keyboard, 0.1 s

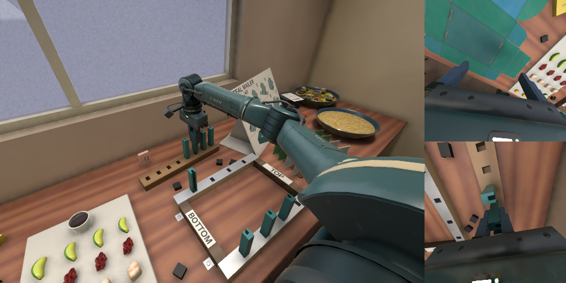R -67 394 552, 0 100 0, -66 0 75, 20. L -521 273 -88, 0 100 0, 58 0 81, 110. Base. Camera 489, 0 59 81, 100 0 0

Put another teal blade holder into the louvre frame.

R> r13 x20
